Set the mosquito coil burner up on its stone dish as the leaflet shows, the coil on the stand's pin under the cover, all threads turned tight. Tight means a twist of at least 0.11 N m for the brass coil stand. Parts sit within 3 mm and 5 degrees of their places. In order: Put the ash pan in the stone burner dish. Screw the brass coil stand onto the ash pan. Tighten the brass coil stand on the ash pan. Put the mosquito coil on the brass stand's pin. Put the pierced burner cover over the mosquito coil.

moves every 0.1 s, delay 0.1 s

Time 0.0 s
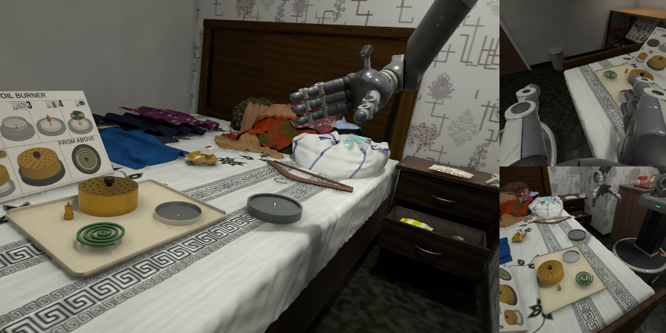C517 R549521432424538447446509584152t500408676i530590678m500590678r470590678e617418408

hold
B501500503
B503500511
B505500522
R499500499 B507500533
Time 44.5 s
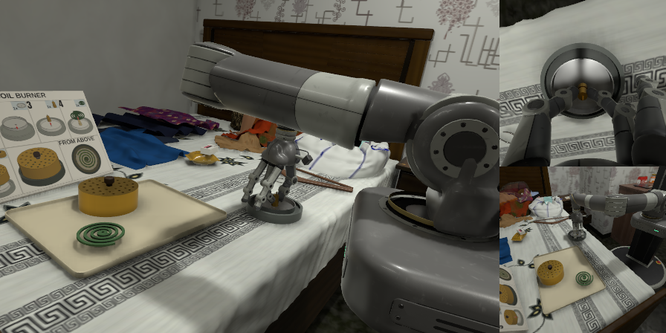C517 R535593486500600500422500438011t500481675i530600675m500516678r470594676e488509401

R500499501500494500500t500498500m500501500
R500500500500490500500t500497500m500502500
R501500500500480500500t500496500m500503499
R501500500500470500500t500497500
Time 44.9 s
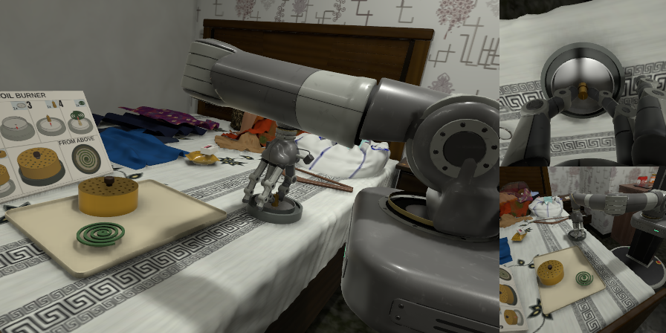C517 R535593487499600500428499430016t500479676i530600675m500519679r470594676e488508402

R500500500500459500500t500499500
R500499500500451500500i500507496m500502500r500509496e505478501
R500499500500448500500i500514491m500501500r500517491
R500500499500446500500t500499500i500514491r500517490
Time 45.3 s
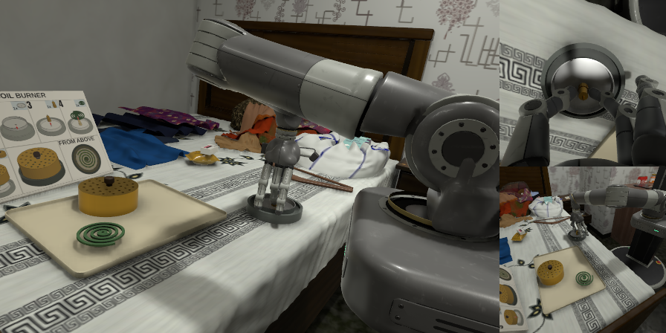C517 R535593487500600499480499402021t500477676i530602674m500521678r470596676e491499403

R500500500501445500500i500512491r500516489
R500499500501446500500i500510492r500514489
R500499500500446500500i500509492r500511492
R500499500500446500500r500507495e514476506
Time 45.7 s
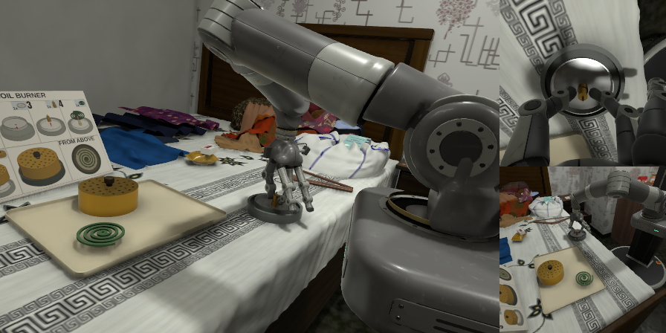C517 R535593487500600500560500420022t500476676i530618663m500522678r470618662e495487404

R499500500500445500500
R500500499500444500500
R500499500500443500500i500501499
R500499500500443500500
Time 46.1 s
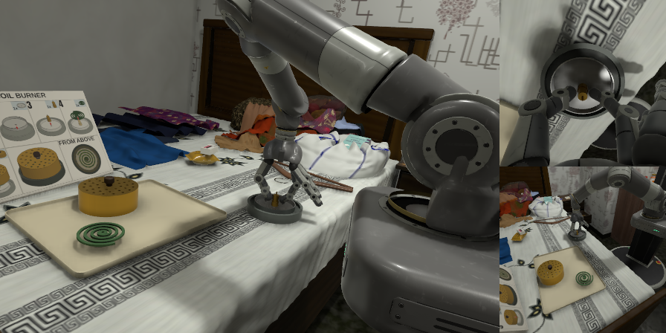C517 R535593487500600500600500493022t500476676i530624657m500522678r470624657e503475407

R500500500500443500500
R501500500500443500500e522481508
R500499499500443500500
R500499499499443500500
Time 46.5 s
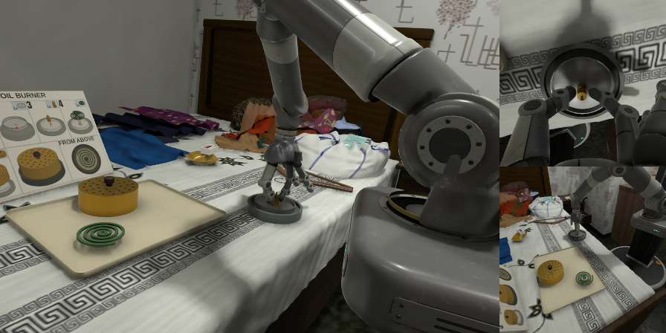C517 R535593487500600500568500573022t500476676i530624657m500522678r470624657e513466410

R500499500499443500500
R500500501500443501500
R500500500500443501500e522489508
R500500499500444500500
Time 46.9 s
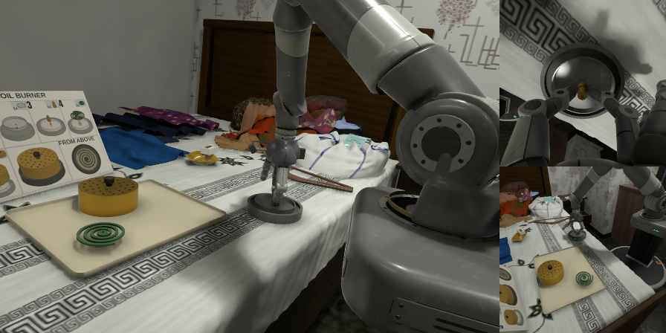C517 R535593487500600500485500599022t500476676i530624657m500522678r470624657e525458414

R499500499500443500500
R501499500500443500500
R501499501500443500500
R500500500500443500500
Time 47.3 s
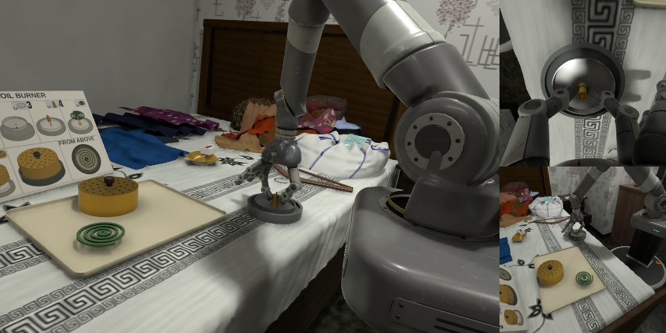C517 R535593487500600500409500541022t500476676i530624657m500522678r470624657e538453417

R500500500500444500500
R500500500500444500500
R500500500500443500500
R500499500500443500500e519499507
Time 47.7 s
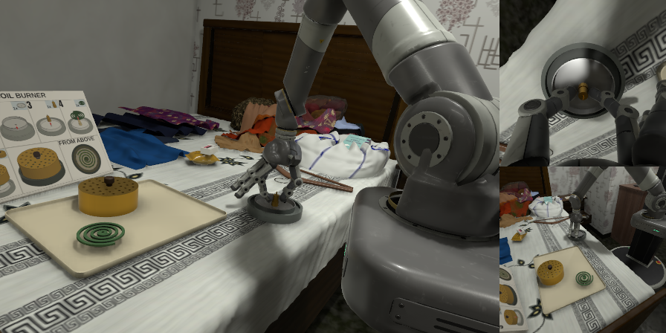C517 R535593487500600500406500465022t500476676i530624657m500522678r470624657e545452419

R500499500499450500500
R500500500499461501500
R500501500500476501500
R500500500500490500500
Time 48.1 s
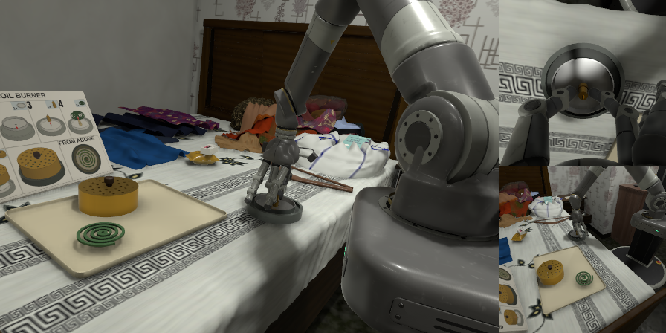C517 R535593487500600499456499410022t500476676i530624657m500522678r470624657e554452422

hold
R500500500500501500500
hold
R500500500500501500500t500505500m500495500
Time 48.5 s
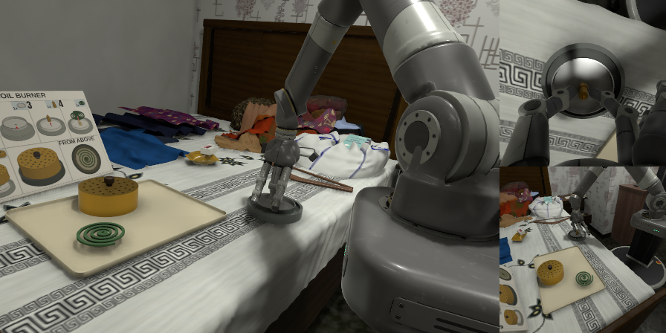C517 R535593487500600500464500407022t500476676i530624657m500522678r470624657e554452422

R500500500500502500500
R500500500500502500500m500495500
R500500500500502500500t500505500m500499499
R500500500500503500500
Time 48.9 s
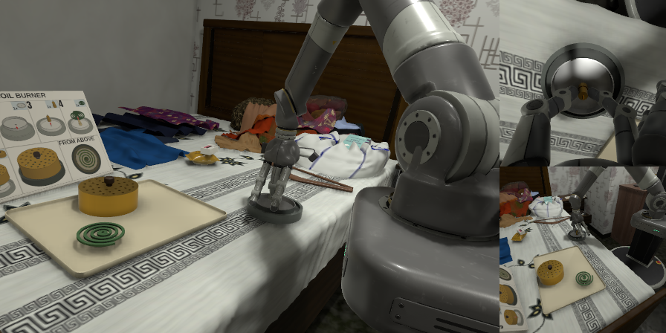C517 R535593487500600499462500407015t500480676i530624657m500518679r470624657e554452422

R500500500500503500500t500502499i500499501m500494498
R500499499500505500500t500505498i500496504m500486496r500497503
R500499499500508500500t500509496i500493506m500480493r500493506
R500500500501515500500t500510496i500492506r500492507
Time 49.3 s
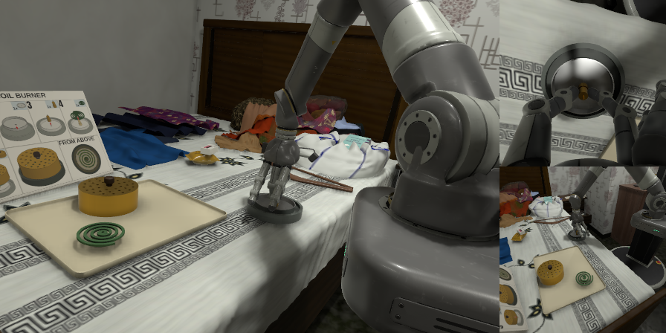C517 R535593487500600499457499410013t500481676i530623658m500517678r470624658e554452422

R500500500501526500500t500512495i500492506r500492506
R500499500500539500500i500492506m500482493r500492506
R500499500500550500500i500492505r500492506e479502493
R500500500500555500500i500492505r500492505
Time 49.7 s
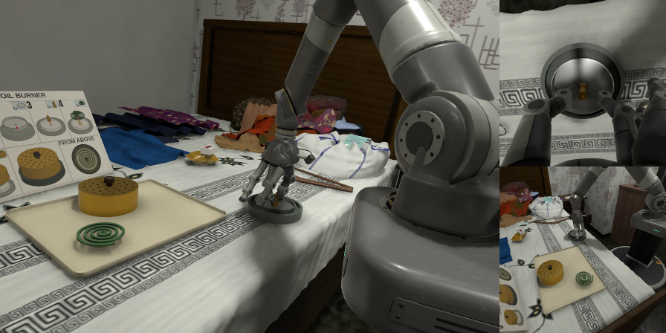C517 R535593487500600500425500434011t500482676i530614666m500516678r470614666e550451421

R500500500500557500500i500492505r500495503
R500499500500557500500i500492505
R500499500500557500500i500492505r500495502
R501500500500557500500i500492504r500495503e474507492
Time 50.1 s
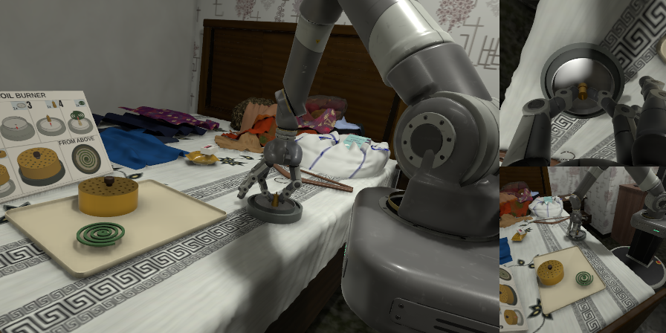C517 R535593487500600500401500515011t500482676i530604672m500516678r470606671e540453418

R500500500500556499500r500494503
R500500500500556499500r500494503
R501500500500557500500i500498501r500496502
R501500500500557500500r500497501
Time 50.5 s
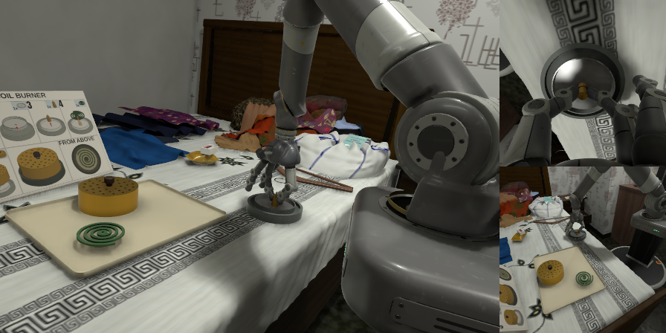C517 R535593487500600500448500586011t500482676i530596676m500516678r470599674e529456415

R500500500500557500500
R500500500500557500500r500497501
R500500500500557500500e474518491
R500500500500557500500
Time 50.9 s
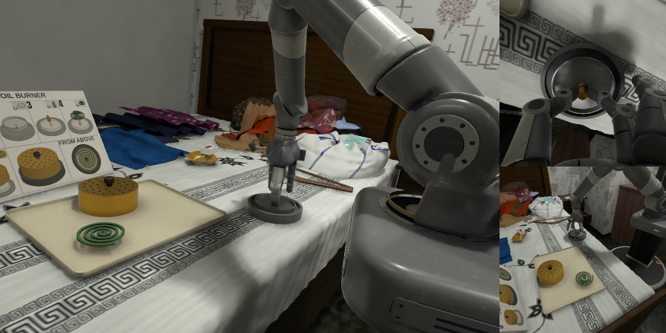C517 R535593487500600500534500594011t500482676i530595676m500516678r470596676e518462412

R500500500500556500500
R501500500500556500500
R501500500500557500500
R500500500500557500500e478526492
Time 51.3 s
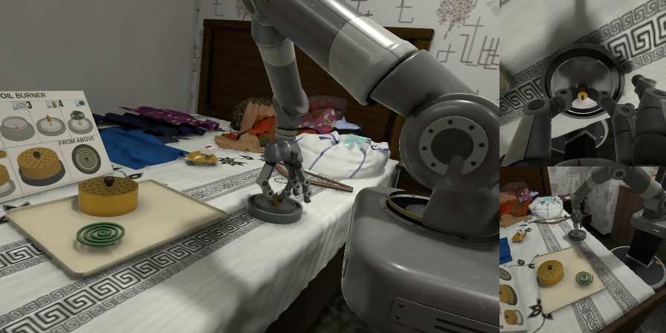C517 R535593487500600500597500523011t500481676i530595676m500516678r470595676e505473407

R500500500500557500500
R500500500500556500500
R500500500500555500500
R500500500500554500500
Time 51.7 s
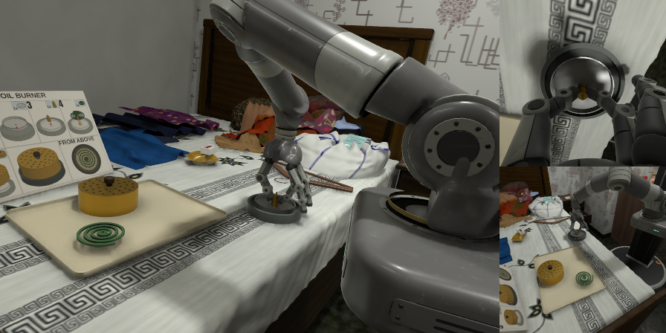C517 R535593487500600500586500448011t500482676i530595676m500516678r470595676e498482405

R500500500500554500500e486529495
R500500500500554500500
R500500500500554500500
R501500500500554500500
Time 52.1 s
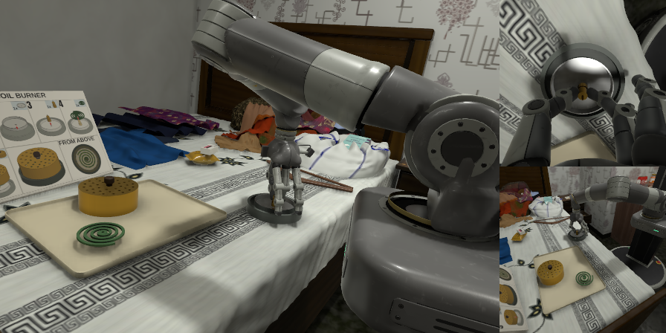C517 R535593487500600500508500400011t500482676i530595676m500516678r470595676e491497402

R500500500500554500500
R500500500500552500500
R500500500500541500500e495523497
R500500500500528500500
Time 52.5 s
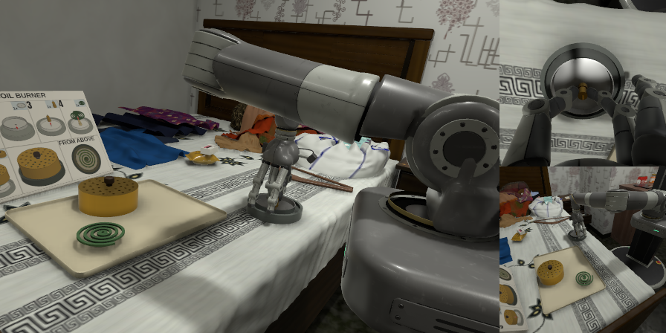C517 R535593487500600500440500420011t500482676i530595676m500516678r470595676e489505402

R501500500500515500500
hold
hold
R500500500500498500500t500508497m500488495
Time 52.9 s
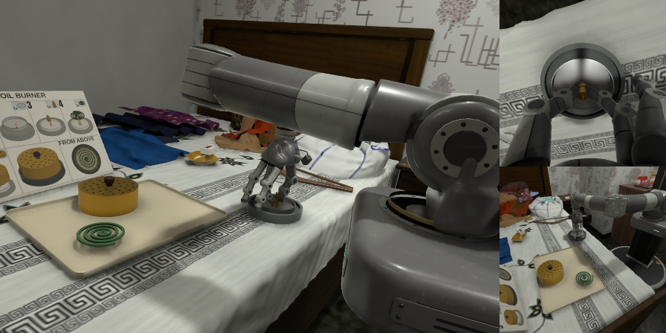C517 R535593487500600500421500439011t500482676i530595676m500516678r470595676e488510401

R500499500500496500500t500502499m500496499
R500499500501494500500t500499500m500501500
R500500500501490500500t500498500m500502500
R500500500500480500500t500497500m500503500
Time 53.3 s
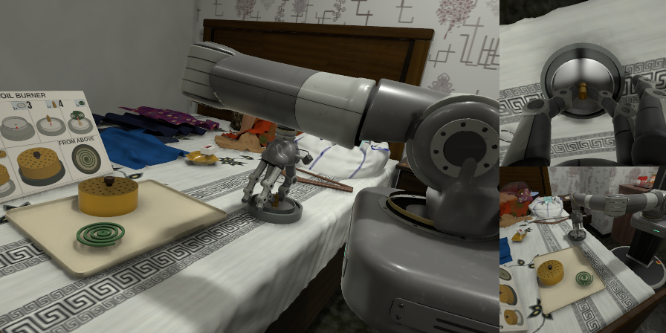C517 R535593487500600500424500435014t500481676i530595676m500518679r470595676e488509401

R500500501500470500500t500496500m500503500
R500499500500459500500t500497500
R500499500500450500500i500510495m500502500r500510495
R500499500500446500500i500517491r500517491e508475504
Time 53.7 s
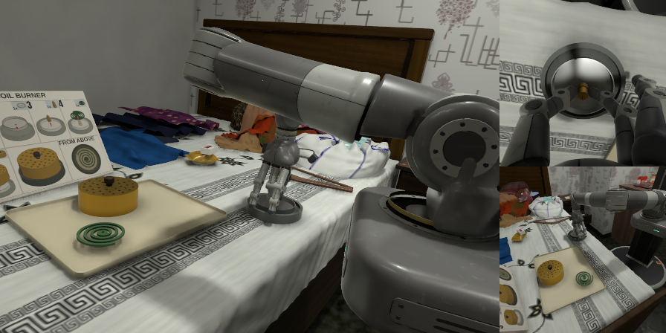C517 R535593487500600500461500408020t500477676i530595676m500521679r470595676e489502402

R500500500500445500500i500520488r500517490
R500500499500446500500i500516489r500516489
R500499500500446500500i500512490r500514490
R500499500501446500500i500509493r500510492
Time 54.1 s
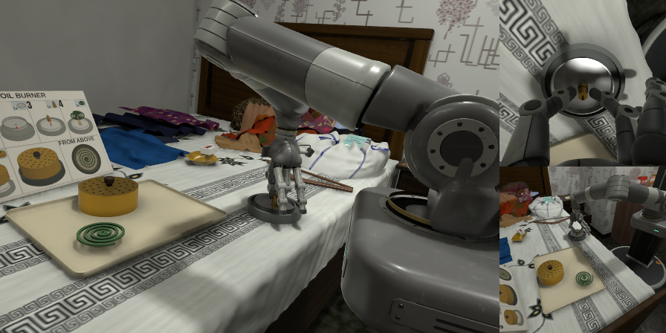C517 R535593487500600500542500409022t500476676i530615665m500522679r470614666e494490404

R500500500501446500500r500506495
R500500500500446500500e514478505
R500499500500445499500i500501499
R500499500500444500500
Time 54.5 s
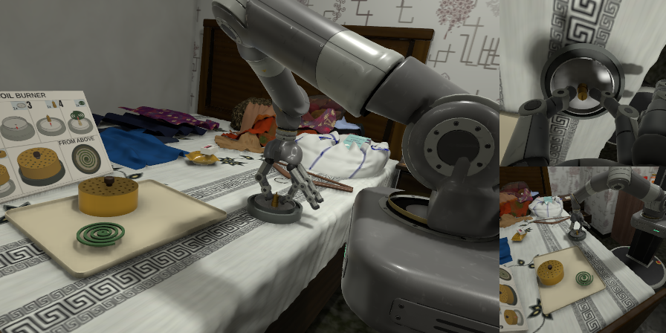C517 R535593487500600500596500471022t500476676i530624657m500522679r470624657e501479406

R500499499500443500500
R500500500500443500500
R500500500500444500500
R500499500500444500500
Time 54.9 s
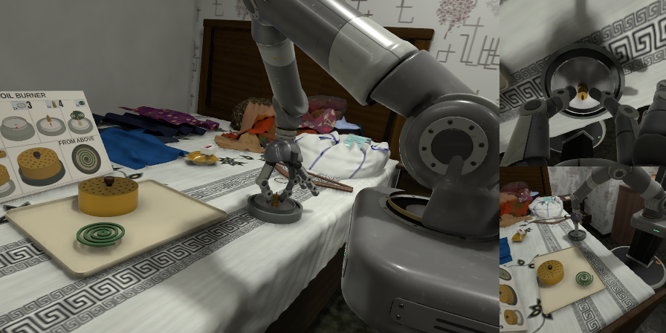C517 R535593487500600500576500565022t500476676i530625657m500522679r470625657e513466410

R500499499500443500500e521484507
R500500500500443500500
R500500500500444500500
R500499500500444500500
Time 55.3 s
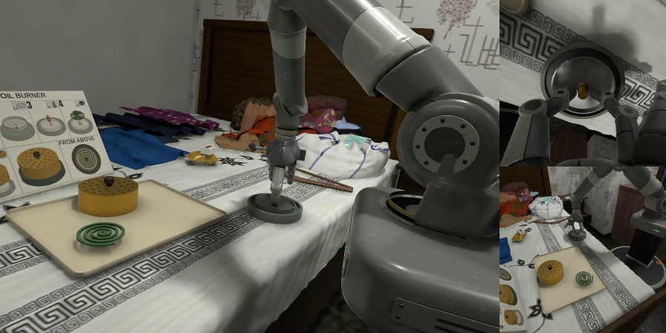C517 R535593487500600500509500600022t500476676i530625657m500522679r470625657e520460412

R500499500500444500500
R500500500500444500500
R500500500500443500500
R500500500500443500500
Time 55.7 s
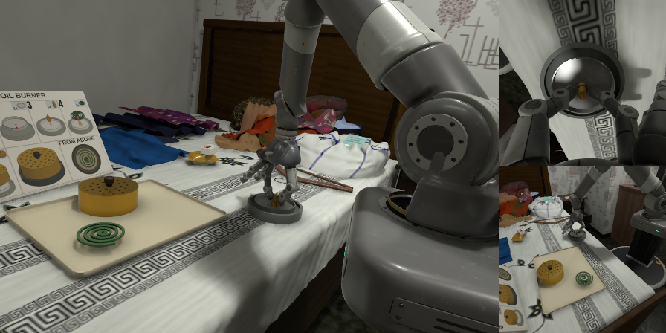C517 R535593487500600500429500571022t500476676i530625657m500522679r470625657e532455416

R500500500500444500500e519495507
R500500500500444500500
R500500499500444500500
R501500500500444500500
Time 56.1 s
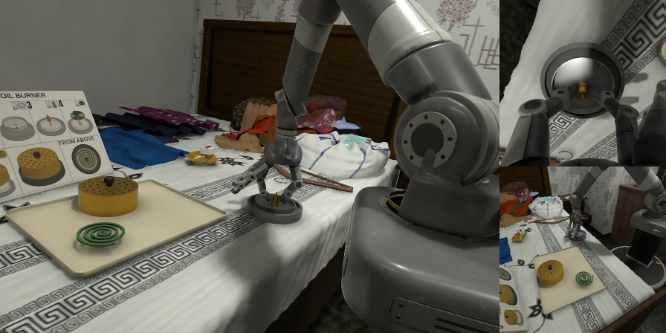C517 R535593487500600500401500490022t500476676i530625657m500522679r470625657e542453419

R500499500500444500500
R500499500500451500500
R500500500500463500500
R500500500500477500500
